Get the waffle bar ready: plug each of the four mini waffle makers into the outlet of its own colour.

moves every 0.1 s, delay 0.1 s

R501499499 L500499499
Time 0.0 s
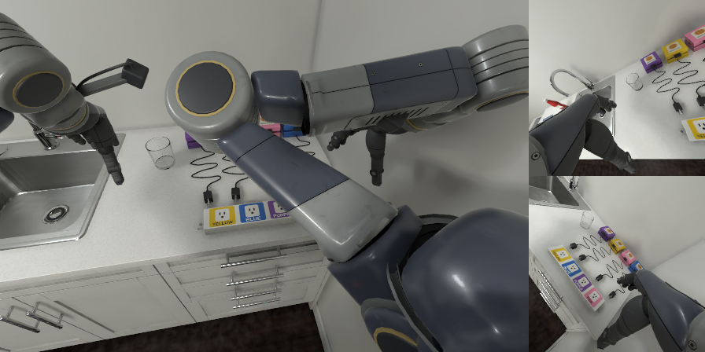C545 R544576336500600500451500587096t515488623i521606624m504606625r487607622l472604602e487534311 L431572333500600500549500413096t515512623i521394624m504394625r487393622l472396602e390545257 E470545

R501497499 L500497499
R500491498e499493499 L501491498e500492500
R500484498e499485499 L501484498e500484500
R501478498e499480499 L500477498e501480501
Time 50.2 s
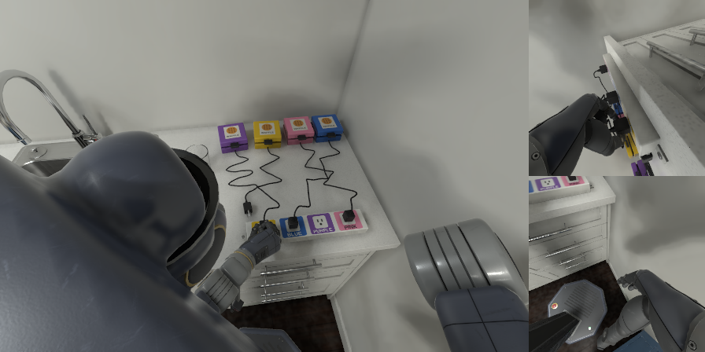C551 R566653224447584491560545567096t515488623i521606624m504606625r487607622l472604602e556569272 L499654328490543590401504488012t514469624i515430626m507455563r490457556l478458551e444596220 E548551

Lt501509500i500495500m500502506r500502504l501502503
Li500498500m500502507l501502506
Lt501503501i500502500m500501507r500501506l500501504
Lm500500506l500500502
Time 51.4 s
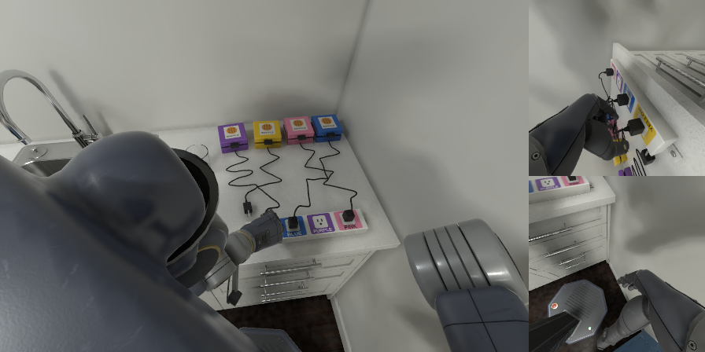C551 R567653224447584491560544567096t515488623i521606624m504606625r487607622l472604602e557569272 L500645327492568573401501488027t514482625i515424626m507457574r490459566l479460559e422594238 E548551

L500484515478499499500e488519560
L499485516479499499500e505527546
L497486518479499498500e517533539
L495488519478499498500e518528543
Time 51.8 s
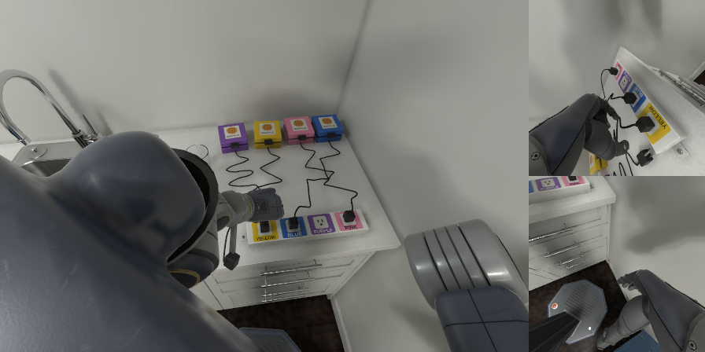C551 R567653224447584491560545567096t515488623i521606624m504606625r487607622l472604602e557569272 L500639332493588547401499487027t514482625i515424626m507457574r490460566l478461559e415603264 E548551

L493490520478498498500e513516547
L492493521478497497500e506505546
L491495521478497497500
L490497520479497496500
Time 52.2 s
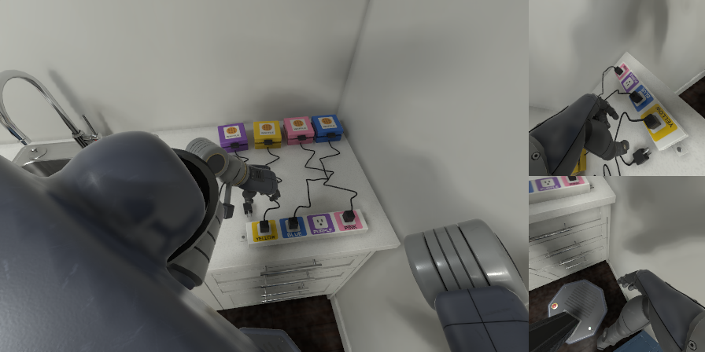C551 R566654224447584491560545567096t515488623i521606624m504606625r487607622l472604602e557569272 L498636340496599514401498486027t514482625i515424626m507457574r490460566l478461560e421610283 E548551

L489499518479496496500
L489502516479496496500
L489505514479497495500
L489509512478497494500
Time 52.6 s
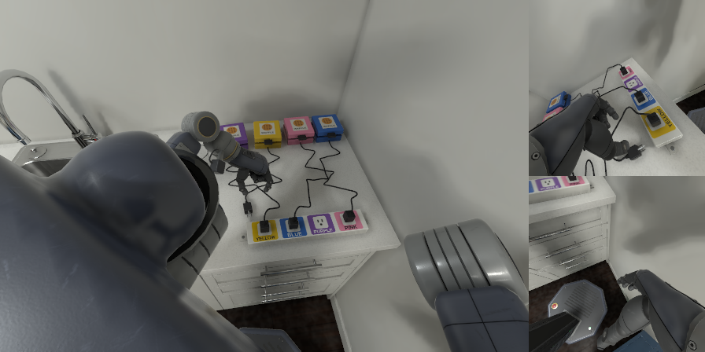C551 R566653224447584491560545567096t515488623i521606624m504606625r487607622l472604602e557569272 L494635347502598481402499481027t514482625i515424626m507457574r490460566l478461560e421607297 E548551

L488516510481497495500
L486531507490498498500
L487540504
L492533500
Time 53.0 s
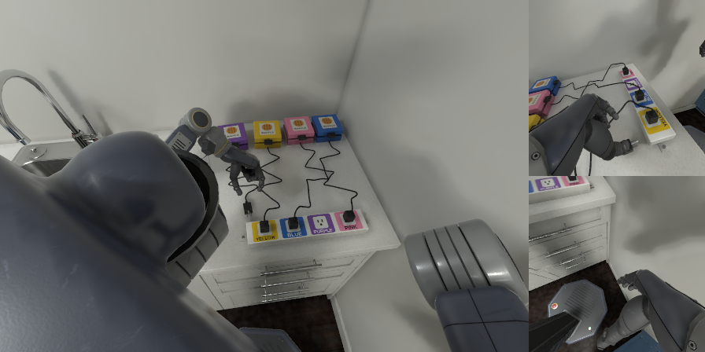C551 R566653223447584491560545567096t515488623i521606624m504606625r487607622l472604602e557569271 L489643351510589456402500478027t514482625i515424626m507457574r490460566l478461560e424607303 E548551

L497520498
L499508499
L500502499
L500500499500500500500
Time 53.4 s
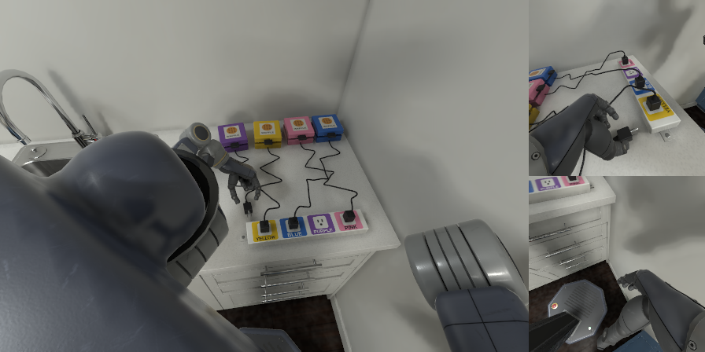C551 R567653223447584491560545567096t515488623i521606624m504606625r487607622l472604602e557569272 L487654352510589456402500478027t514482625i515424626m507457574r490460566l478461560e425609301 E548551

hold
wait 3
L500499498
hold
L500499498
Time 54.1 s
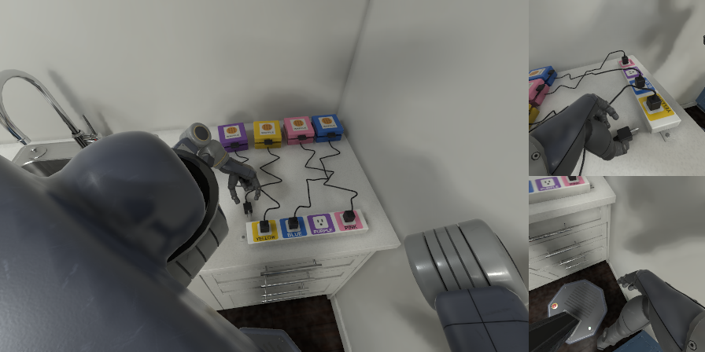C551 R566653224447584491560545567096t515488623i521606624m504606625r487607622l472604602e557569272 L487654352510589456402500478027t514482625i515424626m507457574r490460566l478461560e425609301 E548551

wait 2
L500506498
L500513498t501499500i500501500
L500517498t501494499i501505499
L500518499t500496500i500504500
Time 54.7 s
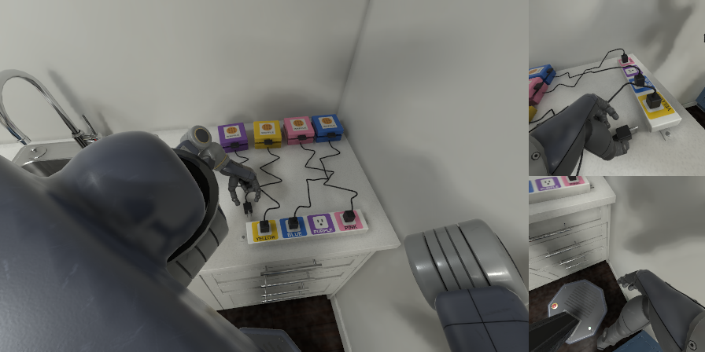C551 R566653224447584491560545567096t515488623i521606624m504606625r487607622l472604602e557569272 L487657352510589456402500478027t515482625i515424626m507457574r490460566l478461560e426610301 E548551

L500514499t500495499i500504499
L500508499t501490498i501510498m500500498r500499498l501499498
L500503499500500500500t500498500i500502500m499500500r500499500l501500500
L500501498t501492499i501507499m500500499r500499498l501500499
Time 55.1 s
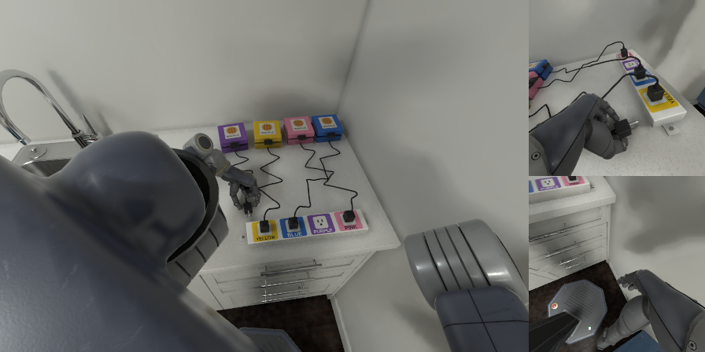C551 R566653223447584491560545567096t515488623i521606624m504606625r487607622l472604602e557569272 L487663352510589456402500478017t515476624i516430624m507457573r490460566l478461559e428611301 E548551

Lt499505501i499495501m500500502r500500501l500500501
Lt499499501i499500501l500500501
Lt500499500i500501500m500500501
Lt501488497i501511497m500500498r500500498l500500498
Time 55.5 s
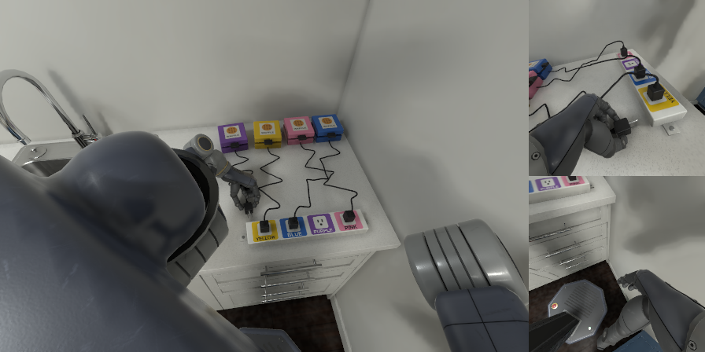C551 R566653224447584491560545567096t515488623i521606624m504606625r487607622l472604602e557569272 L487664352510589456402500478016t515474624i515431625m507457574r490460566l479461559e428612301 E548551

Lt500497500i500502500m499500500r500500501l501500500
Lt500498500r500500501
Lt501491498i501508499m500500499r500500499l500500499
Lt501481495i502518495m500500497r500500497l500500497
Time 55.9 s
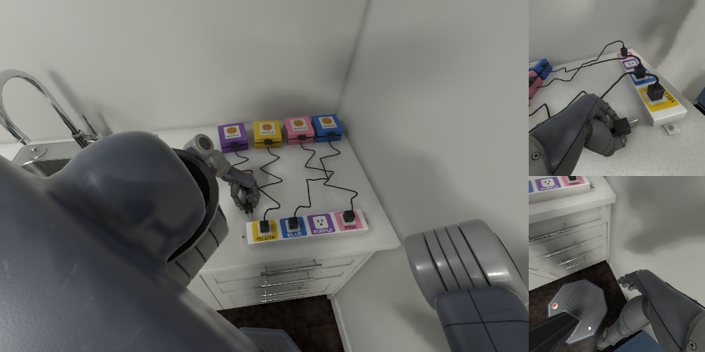C551 R566653224447584491560545567096t515488623i521606624m504606625r487607622l472604602e557569272 L487664352510589456402500478012t515471624i515432625m506457574r490460566l479461559e428612301 E548551

Lt502479493i503521493
Lm500500497r500500497l501499497
Lt502479493m500500497r500500497
Lm500500497l501499498
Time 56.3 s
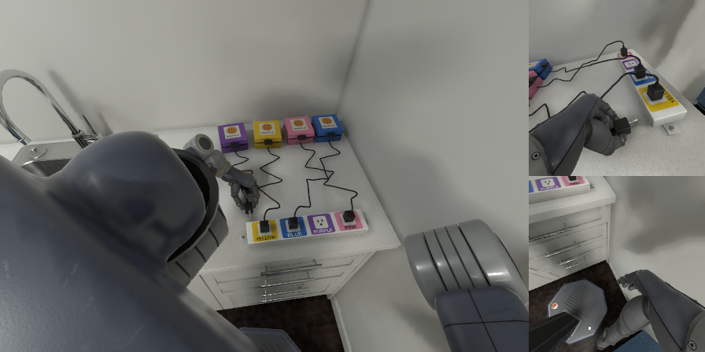C551 R566653224447584491560545567096t515488623i521606624m504606625r487607622l472604602e557569272 L487663352510589456402500478009t515469624i516434625m506457571r490460563l479461556e428612301 E548551

Lt502480493m500500497r500500497l500500498
hold
L500497499m500500497r500499497l500500498
L500486499
L501472498502500500500
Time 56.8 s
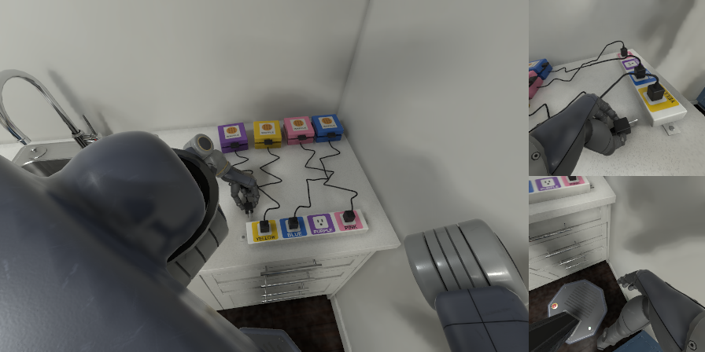C551 R566653224447584491560545567096t515488623i521606624m504606625r487607622l472604602e557569272 L487663352510589456402500478009t515469624i516434625m506457566r490460559l479460553e428611301 E548551

L503460496508499501500m500499498r500499498l500499499
L507453493515498502500
L512453491520498503500
L518458489523498503500m500499499r499499499l500499499e496502482
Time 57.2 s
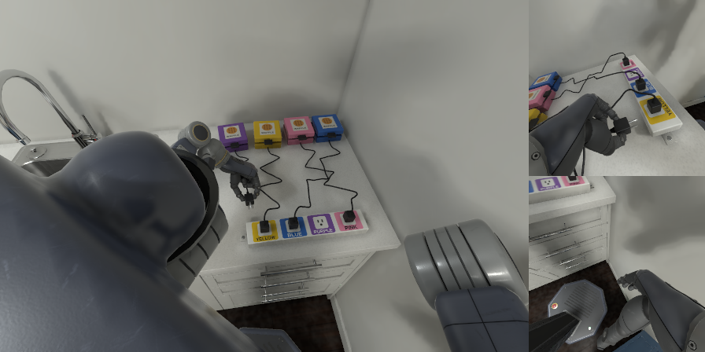C551 R566653223447584491560545567096t515488623i521606624m504606625r487607622l472604602e557569271 L488648351509594467403501476009t515469624i516434625m506456564r490458557l478459552e423609297 E548551

L524464487523498504500e500505485
L529469486523498504500
L533475485523499505500
L537481483523500505500
